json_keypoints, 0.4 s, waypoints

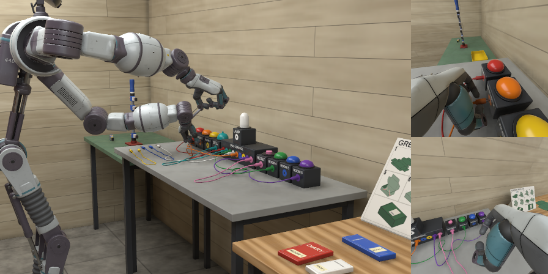R 594 -566 305, 31 36 -88, 76 -65 1, 9, tips 24 37 133, 26 79 135, 9 54 93. L 850 113 29, 47 -3 -88, 10 -99 9, 10, tips 25 -36 133, 26 -80 135, 9 -54 90. Base. Camera -360 -2345 553, 45 87 -17, 89 -46 -1
{"right": {"points": [556.7, -608.9, 411.0, 582.6, -556.7, 305.1, 605.0, -575.7, 305.3], "thumb": [24.3, 36.9, 132.9], "index": [26.3, 79.4, 135.1], "middle": [8.8, 53.9, 93.2]}, "left": {"points": [793.3, 116.5, 135.0, 851.2, 97.7, 30.4, 848.2, 127.9, 27.8], "thumb": [24.6, -36.2, 133.3], "index": [26.0, -79.5, 135.2], "middle": [8.8, -54.5, 90.2]}, "base": [0.0, 0.0, 0.000]}

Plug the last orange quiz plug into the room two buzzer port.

{"right": {"points": [556.6, -608.9, 411.1, 582.6, -556.9, 305.1, 604.7, -575.7, 305.3], "thumb": [24.2, 37.1, 132.1], "index": [26.5, 79.8, 135.0], "middle": [8.8, 53.9, 93.3]}, "left": {"points": [773.6, 118.5, 129.1, 831.4, 99.8, 24.5, 828.5, 129.9, 21.9], "thumb": [24.6, -36.0, 133.3], "index": [26.0, -80.1, 134.7], "middle": [8.8, -54.5, 92.6]}, "base": [0.0, -0.1, 0.000]}
